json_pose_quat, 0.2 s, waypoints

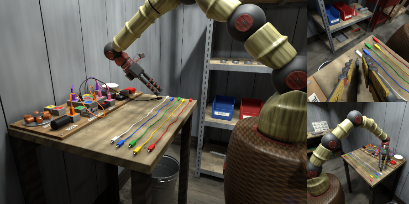R 568 -175 48, -60 -41 -69, -71 67 22, 25. Base. Camera 191 737 310, 37 -87 -31, -92 -39 0
{"arm": {"position": [0.568, -0.175, 0.048], "rotation": [0.388, 0.405, -0.826, 0.056], "gripper": 0.025}, "base": [0.000, 0.000, 0.000]}

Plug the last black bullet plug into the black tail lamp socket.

{"arm": {"position": [0.567, -0.173, 0.036], "rotation": [0.383, 0.403, -0.829, 0.058], "gripper": 0.017}}
